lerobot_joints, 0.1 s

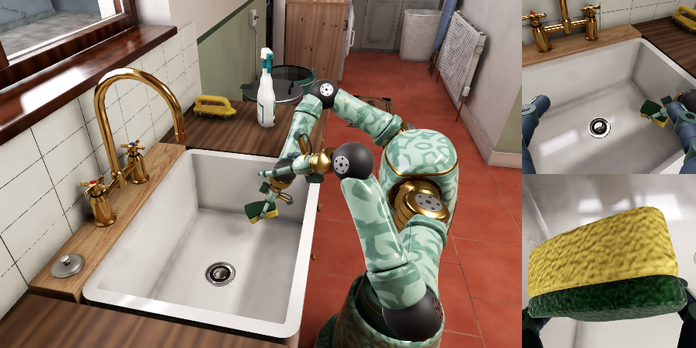R joints 129 11 -138 107 81 -44 7, 454 -31 778, 39 0 -92, 0 100 0, 47, tips 0 -27 97, 0 31 97. L joints 108 82 -44 121 -76 71 -72, 370 231 1129, 79 -46 -41, -50 -86 0, 76, tips 0 44 97, 0 -43 97. Torso joints 227. Camera 274 828 1523, 17 -80 -57, -98 -21 0
{"right_j1.pos": 129.1, "right_j2.pos": 11.4, "right_j3.pos": -138.0, "right_j4.pos": 107.1, "right_j5.pos": 81.1, "right_j6.pos": -43.8, "right_j7.pos": 6.8, "right_grip.pos": 57, "right_thumb_x.pos": 0.0, "right_thumb_y.pos": -27.4, "right_thumb_z.pos": 96.6, "right_index_x.pos": 0.0, "right_index_y.pos": 30.8, "right_index_z.pos": 97.0, "left_j1.pos": 108.1, "left_j2.pos": 82.3, "left_j3.pos": -43.8, "left_j4.pos": 120.8, "left_j5.pos": -76.2, "left_j6.pos": 71.4, "left_j7.pos": -72.0, "left_grip.pos": 92, "left_thumb_x.pos": 0.0, "left_thumb_y.pos": 43.8, "left_thumb_z.pos": 96.6, "left_index_x.pos": 0.0, "left_index_y.pos": -43.3, "left_index_z.pos": 96.6, "t1.pos": 226.7}

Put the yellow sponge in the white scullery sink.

{"right_j1.pos": 119.1, "right_j2.pos": 13.4, "right_j3.pos": -135.0, "right_j4.pos": 104.5, "right_j5.pos": 71.2, "right_j6.pos": -47.3, "right_j7.pos": 9.7, "right_grip.pos": 40, "right_thumb_x.pos": 0.0, "right_thumb_y.pos": -22.7, "right_thumb_z.pos": 96.4, "right_index_x.pos": 0.0, "right_index_y.pos": 21.1, "right_index_z.pos": 96.2, "left_j1.pos": 107.9, "left_j2.pos": 82.5, "left_j3.pos": -43.8, "left_j4.pos": 121.0, "left_j5.pos": -76.1, "left_j6.pos": 71.1, "left_j7.pos": -72.0, "left_grip.pos": 92, "left_thumb_x.pos": 0.0, "left_thumb_y.pos": 44.6, "left_thumb_z.pos": 96.1, "left_index_x.pos": 0.0, "left_index_y.pos": -43.8, "left_index_z.pos": 96.7, "t1.pos": 227.8}
